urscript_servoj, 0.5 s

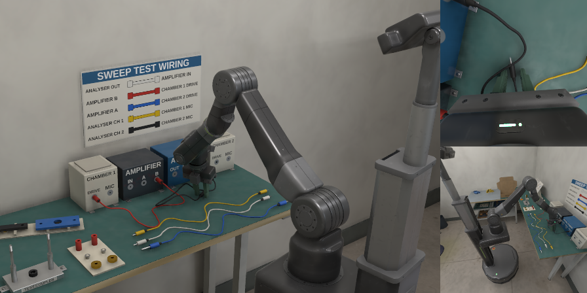R joints 4 59 76 -21 42 84, 651 -158 15, 8 -25 -97, -95 -31 0, 28. Torso joints 458. Base. Camera -657 1202 989, 62 -68 -39, -73 -68 4
servoj([0.0734, 1.0257, 1.3276, -0.3736, 0.7245, 1.4605])
rq_move(191)
set_torso([0.458])
set_base([0.000, 0.000, 0.0000])

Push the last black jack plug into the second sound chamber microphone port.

servoj([0.0744, 1.0266, 1.3254, -0.3727, 0.7261, 1.4583])
rq_move(255)
set_base([0.000, 0.000, 0.0001])
